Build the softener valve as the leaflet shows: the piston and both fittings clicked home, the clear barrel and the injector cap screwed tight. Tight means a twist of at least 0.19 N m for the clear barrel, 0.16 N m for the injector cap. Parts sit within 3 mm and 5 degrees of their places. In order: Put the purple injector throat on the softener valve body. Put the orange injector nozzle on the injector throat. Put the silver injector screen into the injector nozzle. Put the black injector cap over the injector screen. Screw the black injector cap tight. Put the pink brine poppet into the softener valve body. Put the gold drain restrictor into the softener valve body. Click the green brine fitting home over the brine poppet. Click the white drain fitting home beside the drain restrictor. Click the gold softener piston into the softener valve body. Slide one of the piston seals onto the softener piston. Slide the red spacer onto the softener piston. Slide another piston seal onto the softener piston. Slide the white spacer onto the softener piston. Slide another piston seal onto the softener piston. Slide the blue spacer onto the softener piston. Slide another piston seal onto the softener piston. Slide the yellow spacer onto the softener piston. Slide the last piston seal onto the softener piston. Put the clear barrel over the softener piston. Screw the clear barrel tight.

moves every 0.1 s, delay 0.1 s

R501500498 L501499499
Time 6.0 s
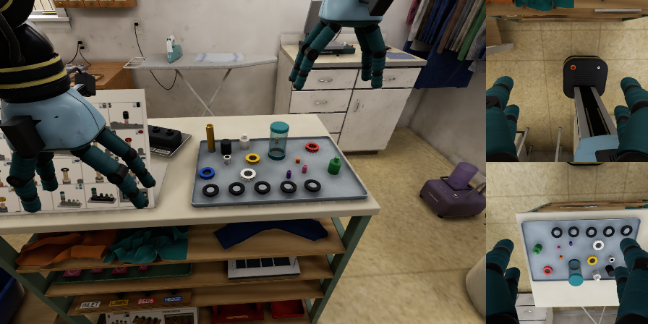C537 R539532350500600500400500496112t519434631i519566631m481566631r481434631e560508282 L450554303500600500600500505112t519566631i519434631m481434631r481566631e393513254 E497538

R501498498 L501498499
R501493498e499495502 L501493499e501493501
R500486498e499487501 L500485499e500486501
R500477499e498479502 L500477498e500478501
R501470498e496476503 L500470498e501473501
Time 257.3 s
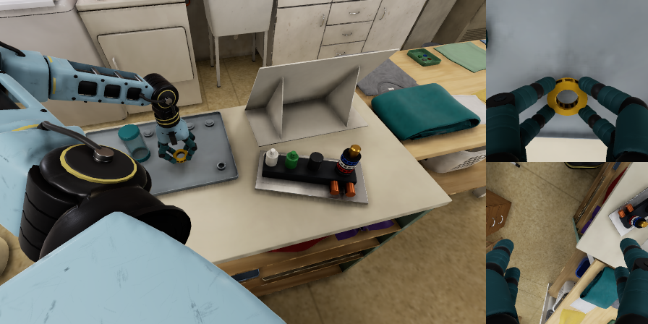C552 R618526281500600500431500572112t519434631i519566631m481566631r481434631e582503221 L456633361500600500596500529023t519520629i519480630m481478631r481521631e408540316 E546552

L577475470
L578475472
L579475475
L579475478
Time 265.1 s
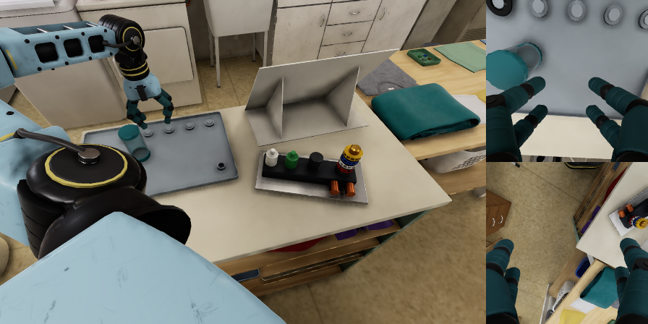C552 R618526281500600500431500572112t519434631i519566631m481566631r481434631e582503221 L431610375501600499595499532046t518531631i519469631m481469631r481531631e402538306 E546552

L426510532
L428517532
L438530529
L451545523
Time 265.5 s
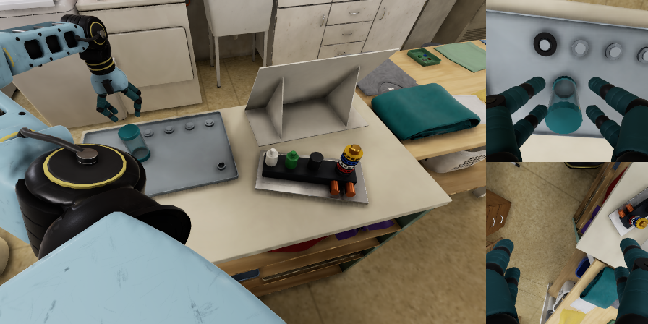C552 R619526281500600500431500572112t519434631i519566631m481566631r481434631e582503221 L407615386502600498594499533046t518531631i519469631m481469631r481531631e405542312 E546552

L468551515502499502500
L482546508
L492533503
hold
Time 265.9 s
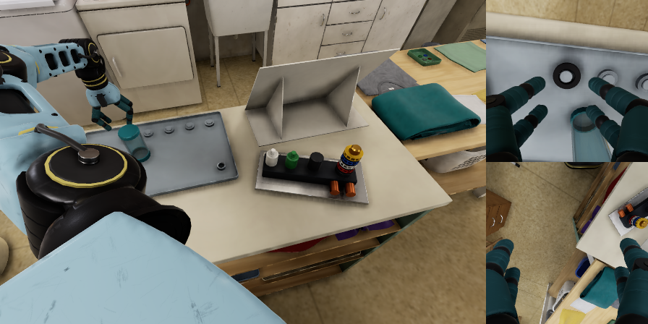C552 R619526281500600500431500572112t519434631i519566631m481566631r481434631e582503221 L399630390501600499594500534046t518531631i519469631m481469631r481531631e410548319 E546552

L500507499
hold
hold
hold
hold
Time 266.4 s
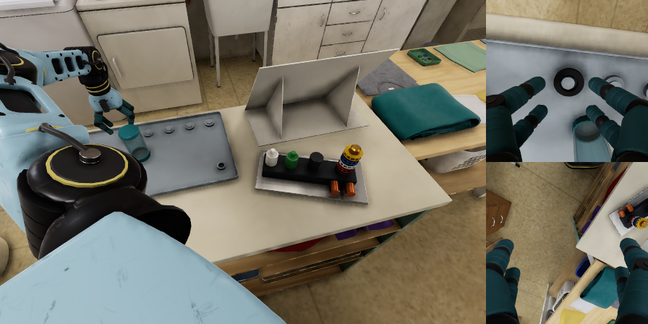C552 R619526281500600500431500572112t519434631i519566631m481566631r481434631e582503221 L398632390500600500594500534046t518531631i519469631m481469631r481531631e411548320 E546552

hold
L502499498
hold
L502499498
hold
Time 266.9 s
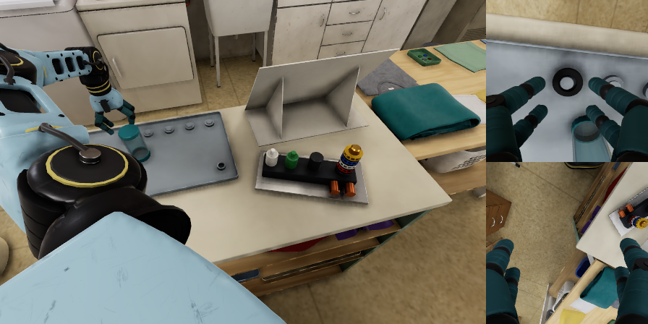C552 R619526281500600500431500572112t519434631i519566631m481566631r481434631e582503221 L399632390500600500594500534046t518531631i519469631m481469631r481531631e410548320 E546552

hold
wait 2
Re500502502 Le499507499
Le497510498
Re500501502 Le497513496
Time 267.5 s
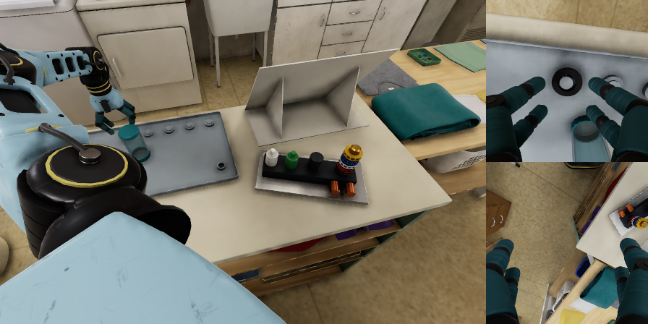C552 R619526281500600500431500572112t519434631i519566631m481566631r481434631e582503221 L399632390500600500594500534046t518531631i519469631m481469631r481531631e410549319 E546552

Le498513496
L500498499e498515496
Le498515496
Le499515497
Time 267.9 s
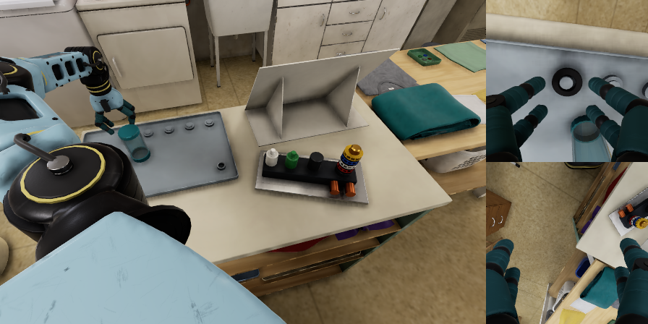C552 R619526281500600500431500572112t519434631i519566631m481566631r481434631e582503221 L399632390500600500594500534046t518531631i519469631m481469631r481531631e409554317 E546552

Le499516496
Le500516497
Le500517496
Le502520498
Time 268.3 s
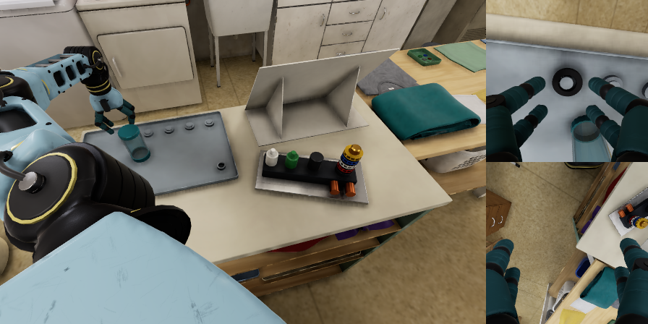C552 R619526281500600500431500572112t519434631i519566631m481566631r481434631e582503221 L399632390500600500594500534046t518531631i519469631m481469631r481531631e408559316 E546552

hold
hold
hold
hold
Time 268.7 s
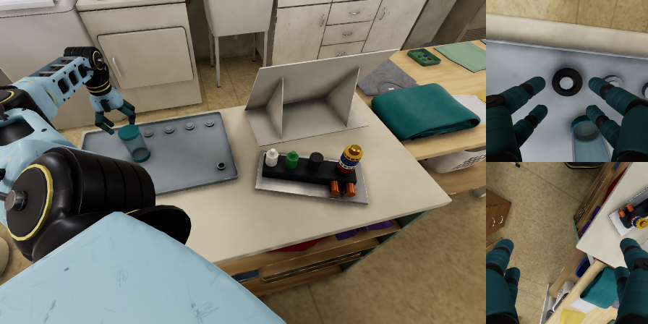C552 R619527281500600500431500572112t519434631i519566631m481566631r481434631e582503221 L399633390500600500594500534046t518531631i519469631m481469631r481531631e408563315 E546552

hold
L500511498
L501523498
L501529498
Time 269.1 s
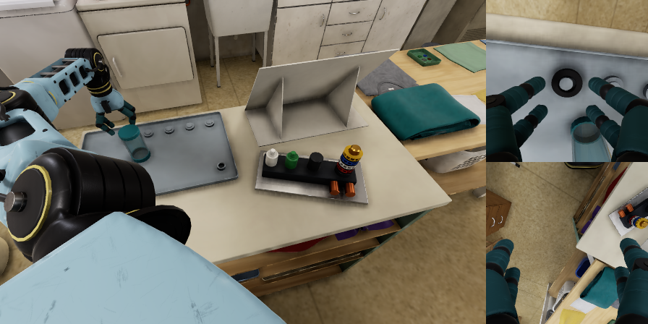C552 R619527281500600500431500572112t519434631i519566631m481566631r481434631e582503221 L399636390500600500594500534046t518531631i519469631m481469631r481531631e409563316 E546552

L500526499t500494500i500505500m500505500r500494500
L499516499t500488500i500511500m500511500r500488500
L499507498t500488500i500511500m500511500
Lt500499500i500502500m500502500r500499500
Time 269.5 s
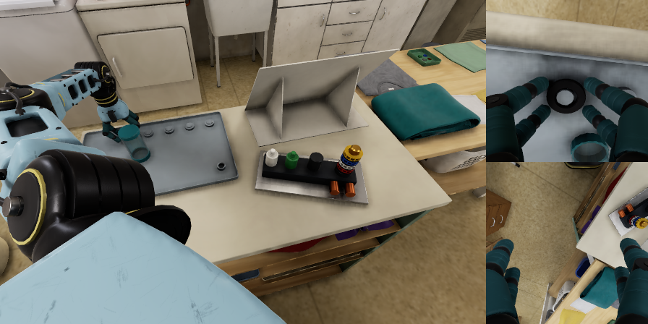C552 R619527281500600500431500572112t519434631i519566631m481566631r481434631e582503221 L399643390500600500594500534029t518522631i519477631m481476631r481523631e411564318 E546552

Lt500497498i500505498m500507498r500494498
Lt500492497i500513496m500515495r500486495
L501497498t500486496i500520493m500521493r500480493
L501486498t500492498i500511497m500513496r500488496e496501495
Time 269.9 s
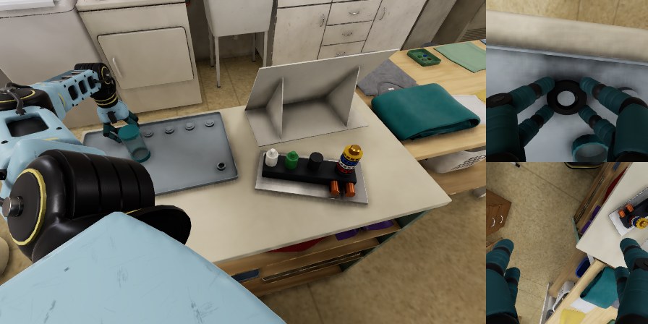C552 R619527281500600500431500572112t519434631i519566631m481566631r481434631e582503221 L399643390500600500594500534024t519520630i519480630m481477630r481521630e411564318 E546552

L501470498m500513496e493500492
L502449497e490498489
L504432496t500493497i500512496m500515495r500486495e489493487
L512423491t500491497i500514495m500517494r500484494e489494487
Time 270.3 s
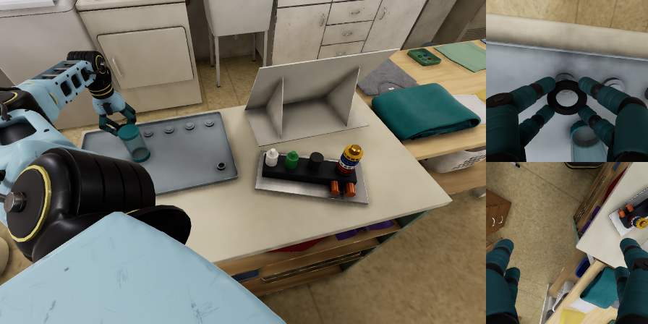C552 R619526281500600500431500572112t519434631i519566631m481566631r481434631e582503221 L400629390500600500594500534023t519520630i519480630m481478630r481521630e408563314 E546552

L522423486t500490496i500516494m500519493r500482493e490495488
L539433479e491499486
L553447472t499491497e491498486
L565466466e492498487
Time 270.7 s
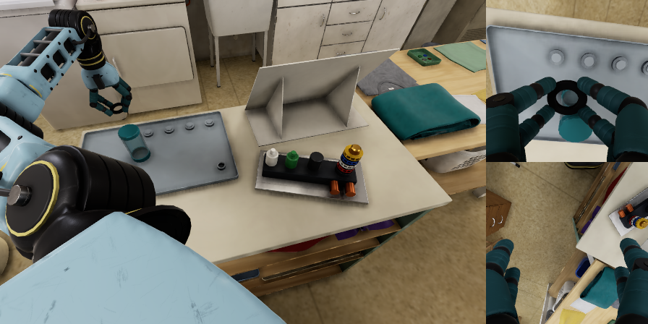C552 R619526281500600500431500572112t519434631i519566631m481566631r481434631e582503221 L411607385500600502594500534022t519518629i519480630m481478630r481521630e404562308 E546552

L572482463e493493490
L576492463
L579497463
L580498465
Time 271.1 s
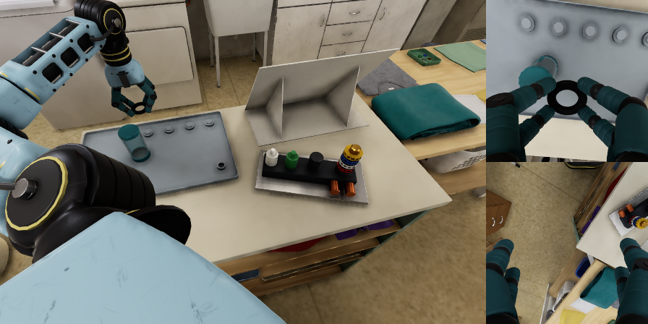C552 R618526281500600500431500572112t519434631i519566631m481566631r481434631e582503221 L435602374499600502594501534022t519518629i519481630m481478630r481521630e402560306 E546552

L581498467
L582498469e515492527
L583499471
L583499473
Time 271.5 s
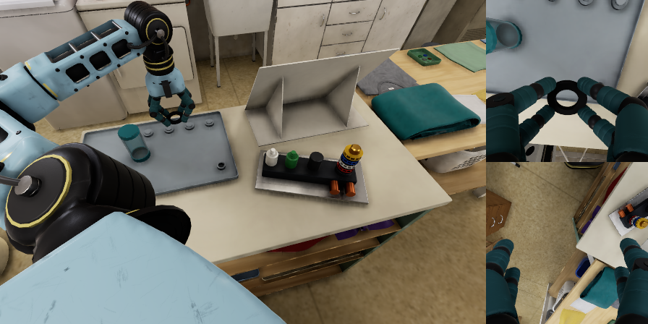C552 R618526281500600500431500572112t519434631i519566631m481566631r481434631e582503222 L461601364499600501594501534022t519518629i519481630m481478630r481521630e406557313 E546552

L583498474
L584498476
L584498477
L584498479e559473542
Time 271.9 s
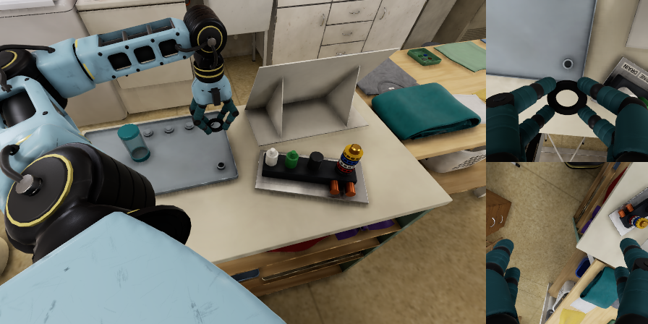C552 R618526281500600500431500572112t519434631i519566631m481566631r481434631e582503221 L489601357499600501594501534022t519518629i519481630m481478630r481521630e418550328 E546552

L585498480
L585498483
L585498484
L586498485
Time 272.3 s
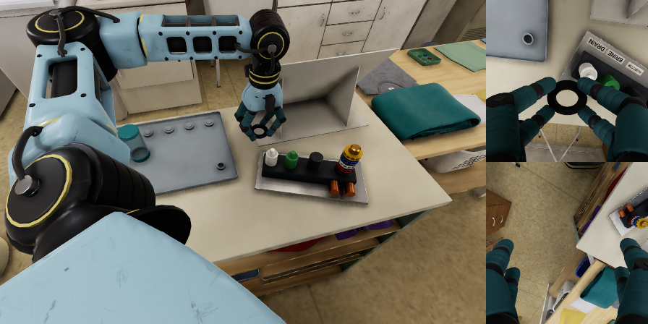C552 R618526281500600500431500572112t519434631i519566631m481566631r481434631e581503221 L516601352498600500594501534022t519518629i519481630m481478630r481521630e441542339 E546552

L586498486
L586499488
L586498489
L584498490e584496486
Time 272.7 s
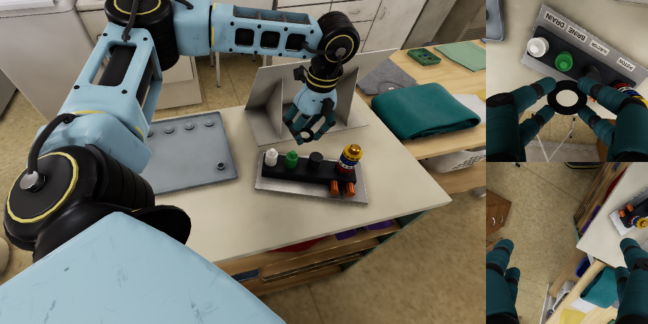C552 R618526281500600500431500572112t519434631i519566631m481566631r481434631e581503221 L544601349498600500594502534022t519518629i519481630m481478630r481521630e469539342 E546552

L580498491
L567498493
L550498494
L529499496
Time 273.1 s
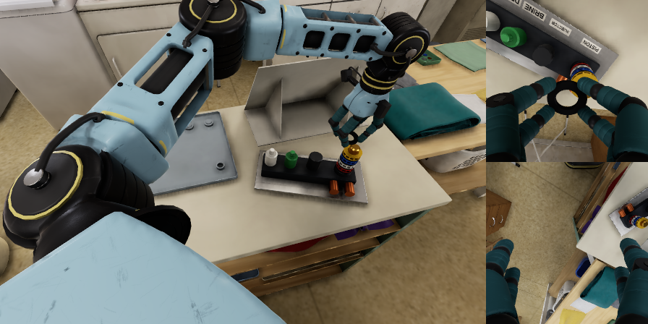C552 R618526281500600500431500572112t519434631i519566631m481566631r481434631e581503221 L567600347498600499594502534022t519518629i519481630m481478630r481521630e491539335 E546552

L513499498
hold
Lt500495499i500509497m500512496r500488496
hold
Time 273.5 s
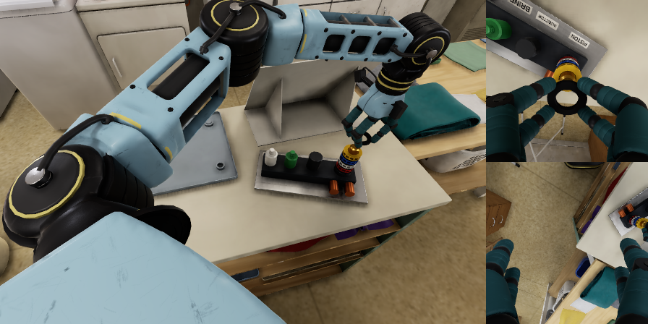C552 R618526281500600500431500572112t519434631i519566631m481566631r481434631e581503221 L571600346500600500594500534022t519519629i519480630m481478630r481521630e495540333 E546552

hold
hold
hold
L498500500
hold
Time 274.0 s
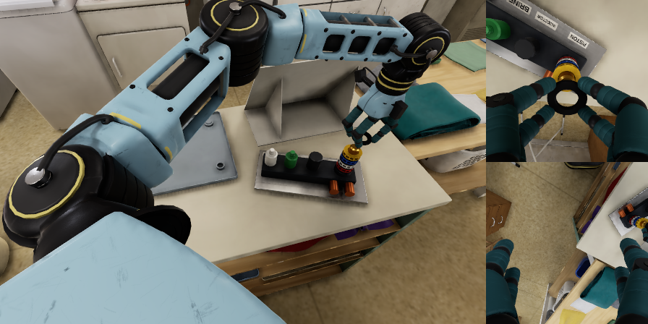C552 R618526281500600500431500572112t519434631i519566631m481566631r481434631e581503221 L571600346500600500594500534022t519519630i519480630m481478630r481521630e495540333 E546552

hold
hold
hold
L499509499498500501500
L498518500497500502500
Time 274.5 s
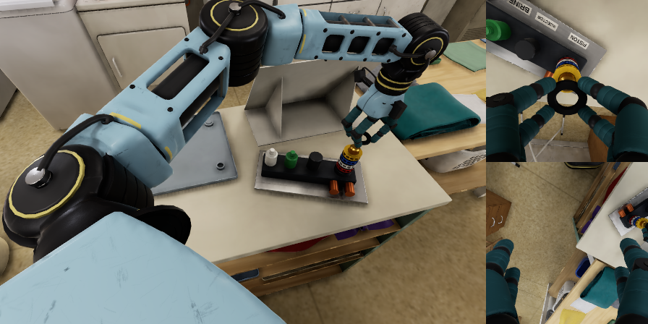C552 R618526281500600500431500572112t519434631i519566631m481566631r481434631e581503221 L570601347500600500594500534022t519519630i519480630m481478630r481521630e495540333 E546552

L498522500
L499520500
L499515499
L499512499
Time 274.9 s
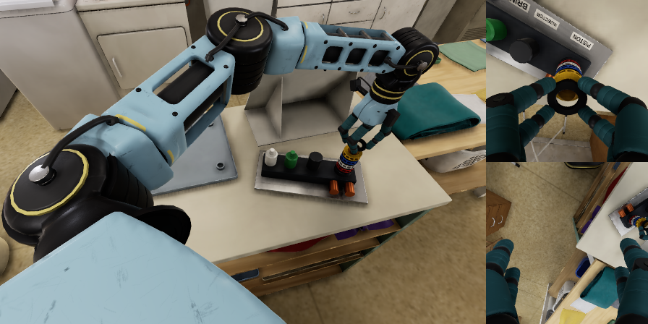C552 R618526281500600500431500572112t519434631i519566631m481566631r481434631e581503221 L570608347498600497594503534022t519519630i519480630m481478630r481521630e496544333 E546552

L499511499
L499511499
L499508499
hold
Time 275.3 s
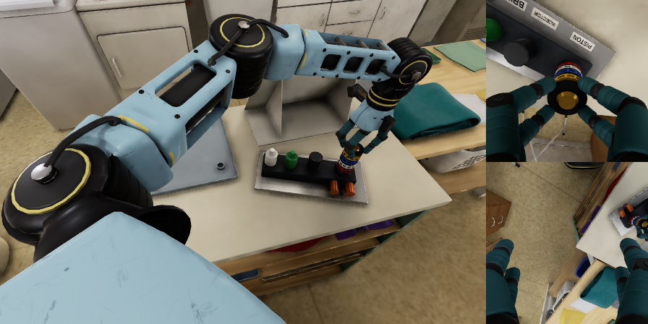C552 R618526281500600500431500572112t519434631i519566631m481566631r481434631e581503221 L570611347498600498594503534022t519519630i519480630m481478630r481521630e497545333 E546552

hold
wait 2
Lt499496499i500508498m500511497r500490497
Lt499502500i500501499m500504499r500497499
Lt499508501i500493501m500495501r500506501
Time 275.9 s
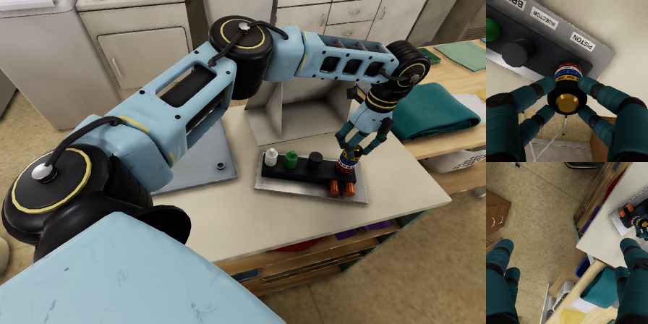C552 R618526281500600500431500572112t519434631i519566631m481566631r481434631e581503221 L570612347498600498594503534023t519520630i519480630m481477630r481522630e497545333 E546552

Lt499510501i500490501m500493501r500508501
Lt500510501i500489501m500492501r500509501
Lt500505501i500494501r500506501
Lm500498500r500502500
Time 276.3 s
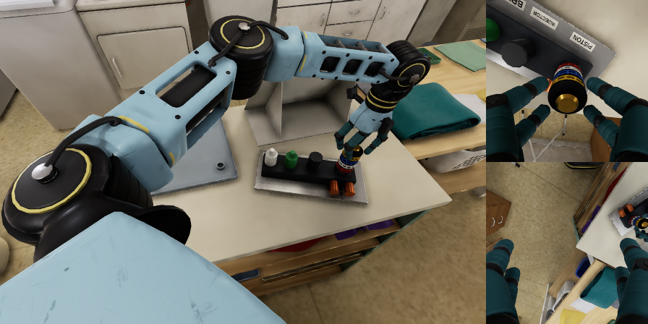C552 R618526281500600500431500572112t519434631i519566631m481566631r481434631e581503221 L570612347498600498594503534044t519530631i519470631m481470631r481530631e497545333 E546552

hold
L498492499t500499500
L497479499
L484468501500497500500t500507500i500493500m500493500r500508500
L464463504500492500500
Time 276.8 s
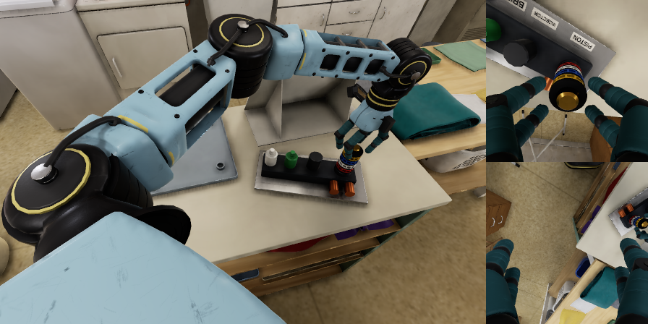C552 R618526281500600500431500572112t519434631i519566631m481566631r481434631e581503221 L570608347498600498594503534044t519530631i519470631m481470631r481530631e495543334 E546552

L443469507500487500500
L426482510500484500500
L418494511499482500500m500498500
L415502511499481501500
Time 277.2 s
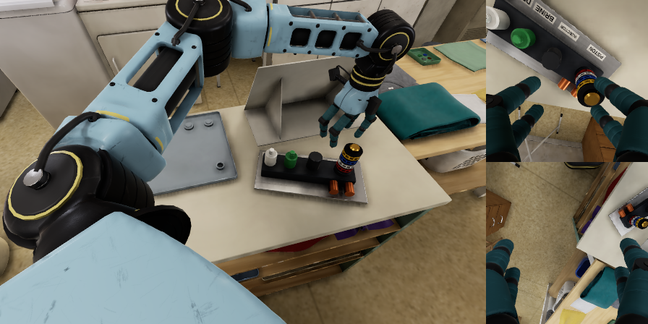C552 R618526281500600500431500572112t519434631i519566631m481566631r481434631e581503221 L552599350500600498588501547058t519537631i519463631m481464631r481537631e472538341 E546552

L415505511499480501500
L415506510499480501500
L415506510500480501500
L415505510500480501500
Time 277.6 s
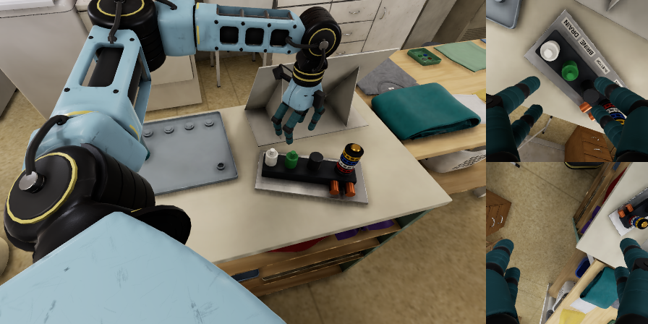C552 R618526281500600500431500572112t519434631i519566631m481566631r481434631e581503221 L525601354501600498576501565058t519537631i519463631m481463631r481537631e445542340 E546552

L415505510500480502500
L415505510500481502500
L415506510500481502500
L415506510500480501500
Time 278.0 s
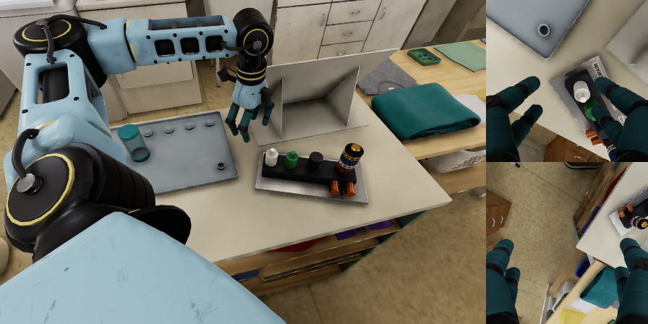C552 R618526281500600500431500572112t519434631i519566631m481566631r481434631e582503221 L497603358501600499559500581058t519537631i519463631m481463631r481537631e422549330 E546552

L415506510500480501500e452525454
L415506510500480502500e459527453
L415506510500480502500e466523454
L416506510500481501500e473520456
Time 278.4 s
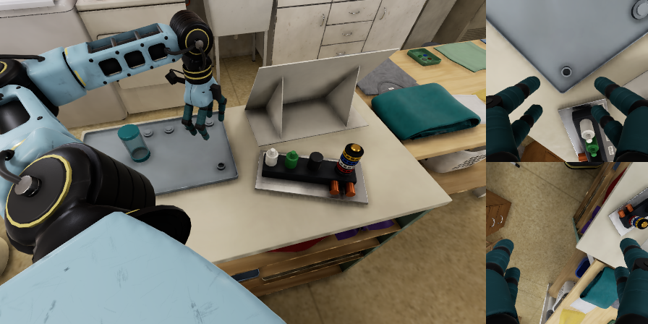C552 R618526281500600500431500572112t519434631i519566631m481566631r481434631e582503221 L469605362502600499540500592058t519537631i519463631m481463631r481537631e407558314 E546552

L415506510500481501500e478516459
L415505510500481502500e483514463
L415506510500480502500
L418505510500481502500
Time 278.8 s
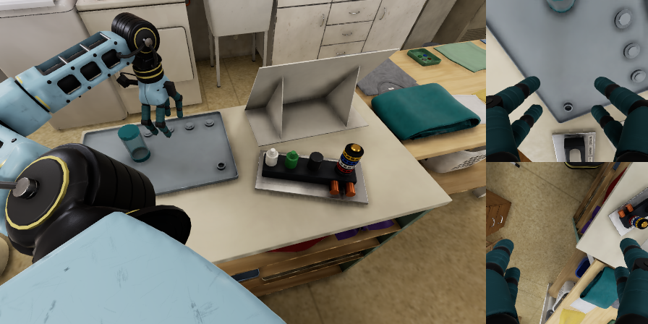C552 R618526281500600500431500572112t519434631i519566631m481566631r481434631e582503221 L442606366502600499519500598058t519537631i519463631m481463631r481537631e400563301 E546552

L427505508501483502500
L442503506501486502500e496502488
L460502503501491502500
L478501501
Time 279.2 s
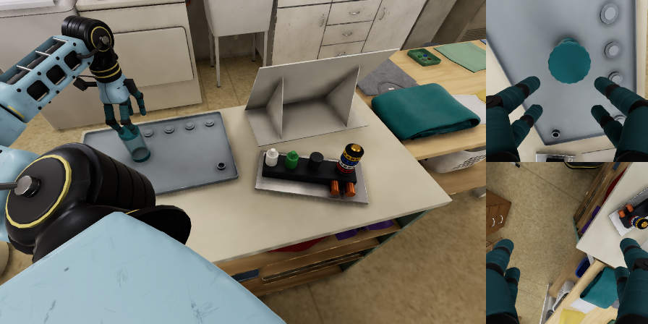C552 R619526281500600500431500572112t519434631i519566631m481566631r481434631e582503221 L420608369501600500500500600058t519537631i519463631m481463631r481537631e398563296 E546552

L490500500500498501500
hold
hold
hold
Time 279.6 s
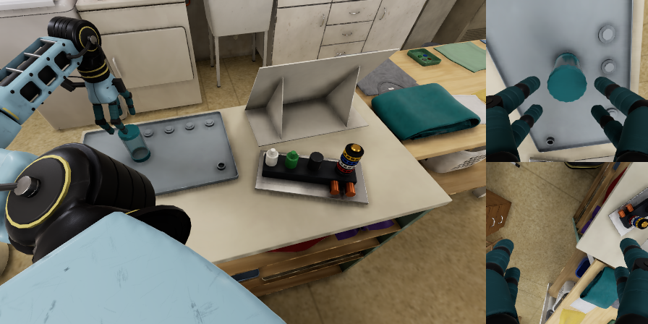C552 R619526281500600500431500572112t519434631i519566631m481566631r481434631e582503221 L416608370500600500497501600058t519537631i519463631m481463631r481537631e398563296 E546552

L501511498
L502523498
L502529498501500501500
L501526498t500494500i500506500m500506500r500494500e501506499
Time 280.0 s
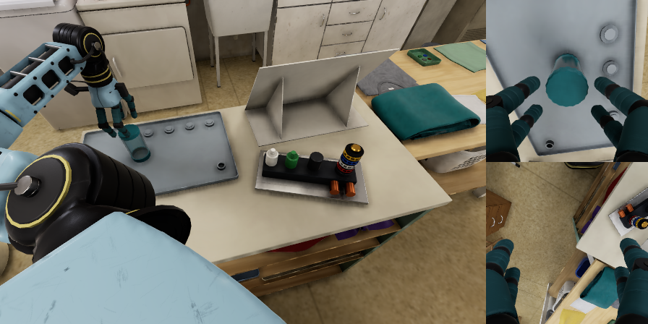C552 R619526281500600500431500572112t519434631i519566631m481566631r481434631e582503221 L416614370500600499497501600058t519537631i519463631m481463631r481537631e398564296 E546552

L500517498t500488500i500512500m500512500r500488500e501505500
Lt500488500i500512500m500512500r500488500
Lt500496499i500506499m500506499r500494499
Lt500490497i500516496m500518496r500483496
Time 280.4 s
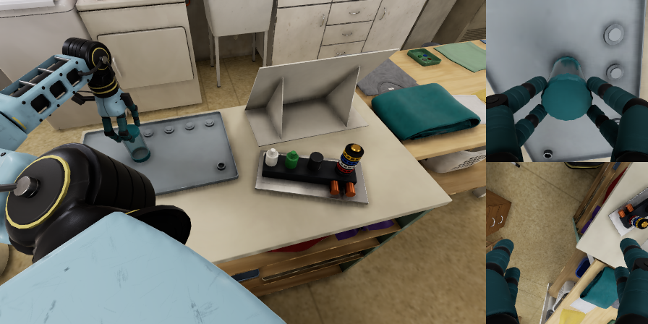C552 R618526281500600500431500572112t519434631i519566631m481566631r481434631e582503221 L416618370499600500497500600043t519529632i519470632m481469632r481531631e398565295 E546552

Lt500481493i500529489m500530489r500469489
L501498499t500477492i500534486m500535486r500464486
L506488497m500535486
L514476494t499480493
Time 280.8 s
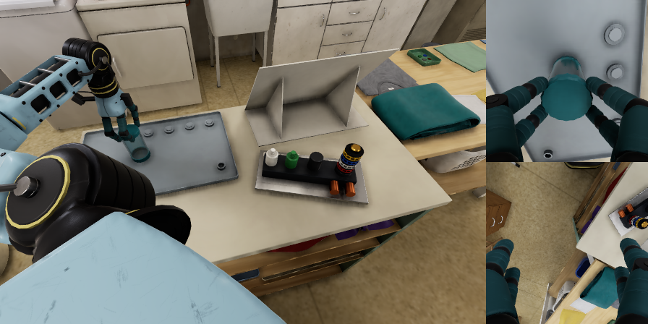C552 R618526281500600500431500572112t519434631i519566631m481566631r481434631e582503221 L416618370500600500497500600039t519527630i519472631m481471631r481529631e398565295 E546552

L534470488500499500500
L553469482500498500500e502499507
L569472478e503492513
L577476476500498500500e505488520
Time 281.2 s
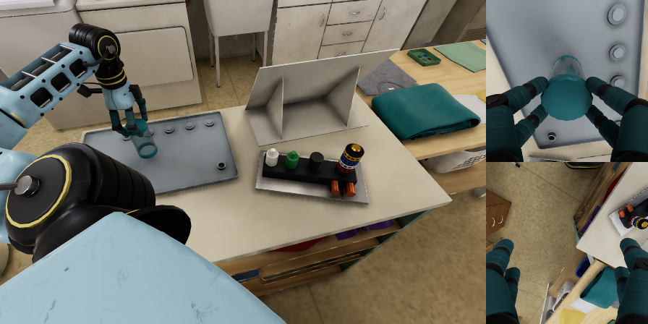C552 R619526281500600500431500572112t519434631i519566631m481566631r481434631e582503221 L431608366499600501496499600039t519527630i519472631m481471631r481529631e398563297 E546552

L580479477499498499500e509487528
L582480477499497499500
L582480480
L583480482499498499500
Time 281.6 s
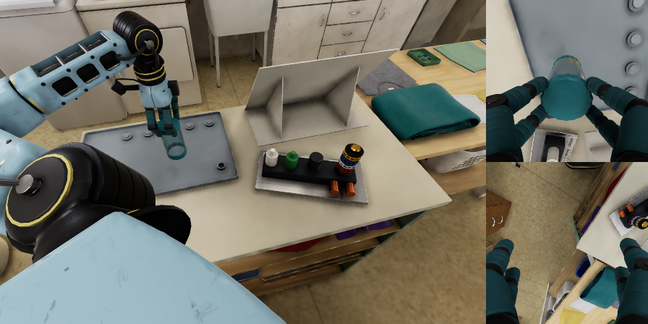C552 R618527281500600500431500572112t519434631i519566631m481566631r481434631e582503221 L457602359499600501493499600039t519527630i519472631m481471631r481529631e402559307 E546552

L583480484499498499500
L584479486499497499500
L584479488
L584479490500497499500
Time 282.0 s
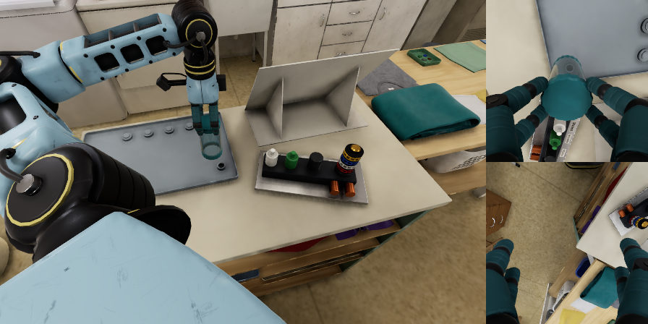C552 R618527281500600500431500572112t519434631i519566631m481566631r481434631e582503221 L485596355499600500490500600039t519527630i519472631m481471631r481529631e416551325 E546552

L585479491
L585479493500498499500e571468536
L585479495500498499500
L585479498501497499500
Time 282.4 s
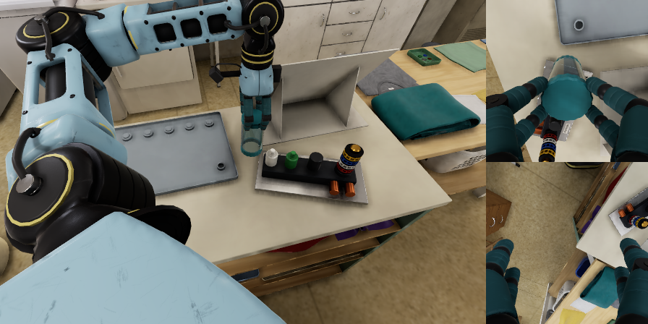C552 R618526281500600500431500572112t519434631i519566631m481566631r481434631e581503221 L512589353498600499488500599039t519527630i519472631m481471631r481529631e438541338 E546552

L585479500501497498500
L585479501501497498500
L585479503
L585479505501498498500
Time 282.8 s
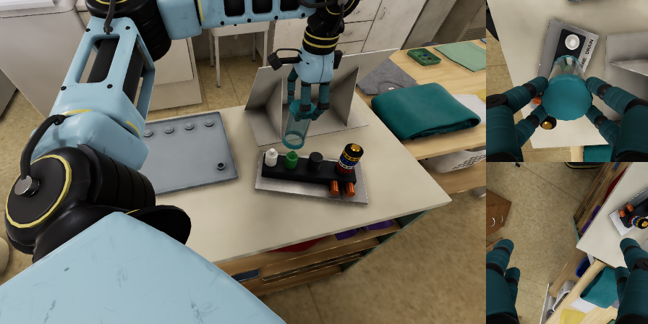C552 R618526281500600500431500572112t519434631i519566631m481566631r481434631e581503221 L540582354498600499485500599039t519527630i519472631m481471631r481529631e465534341 E546552

L583480506501498499500
L578481507501497499500
L565484506
L548488504
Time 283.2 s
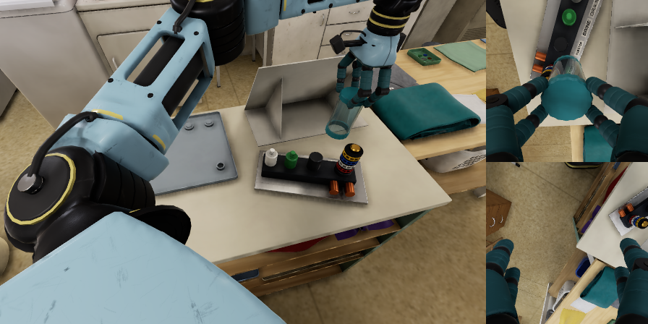C552 R618526281500600500431500572112t519434631i519566631m481566631r481434631e581502220 L565577357498600498482501598039t519527630i519472631m481471631r481529631e495532331 E546552

L527493501502499498500
L512496500
hold
hold
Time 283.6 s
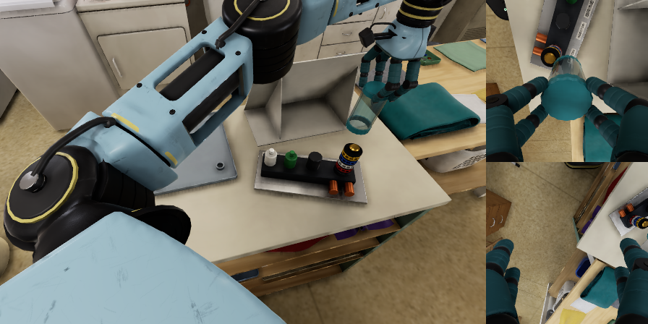C552 R618526280500600500431500572112t519434631i519566631m481566631r481434631e581502221 L573575358499600499481500598039t519527630i519472631m481471631r481529631e505533325 E546552

L498499499
hold
hold
hold
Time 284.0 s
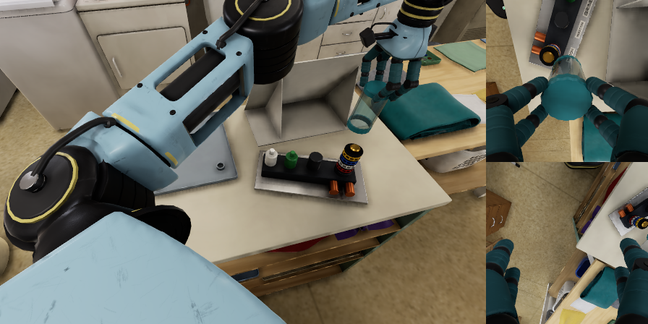C552 R618526281500600500431500572112t519434631i519566631m481566631r481434631e581503221 L573575358500600500482500598039t519527630i519472631m481471631r481529631e504533325 E546552

hold
hold
L496499497
hold
hold
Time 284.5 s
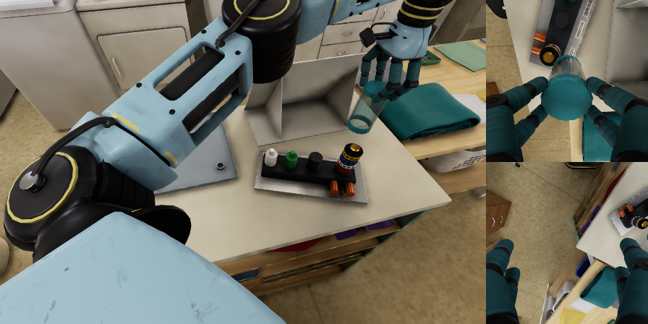C552 R618526281500600500431500572112t519434631i519566631m481566631r481434631e581502221 L573575358500600500481500598039t519527630i519472631m481471631r481529631e504533325 E546552

hold
hold
L496503487
L494507476499500500500
L492509470
